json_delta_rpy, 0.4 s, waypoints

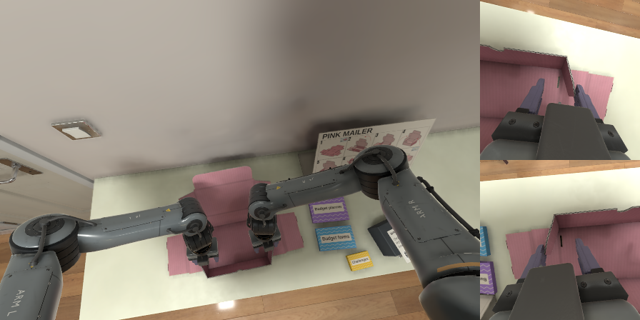R 219 -107 68, -31 -6 -95, -8 100 -3, 60. L 220 108 68, -31 6 -95, 8 100 4, 60. Base. Head -12 68. Camera 216 -12 927, 37 -8 -92, -21 -98 0

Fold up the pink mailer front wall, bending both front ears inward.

{"right": {"position": {"x": 8.2, "y": -14.3, "z": 22.1}, "rotation": {"roll": 0.3, "pitch": -0.2, "yaw": 0.1}}, "left": {"position": {"x": 0.6, "y": 0.0, "z": 0.6}, "rotation": {"roll": -0.3, "pitch": -0.2, "yaw": 0.1}}, "base": {"forward": -0.2, "left": 0.3, "turn_left": 0.0}}
